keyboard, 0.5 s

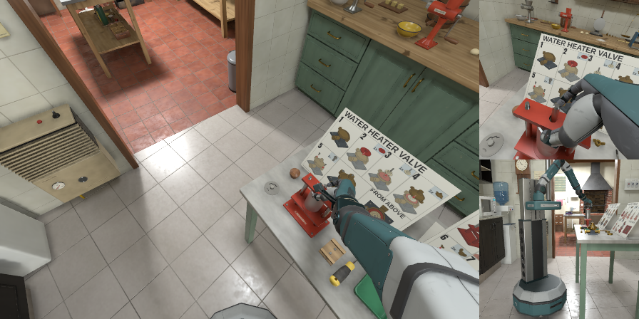R 261 632 311, -30 86 41, 82 1 57, 33, tips 15 14 124, 15 80 125, 7 44 74. Base. Head 102 56. Camera 1648, 0 83 56, 100 0 0

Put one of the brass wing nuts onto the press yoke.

> r3
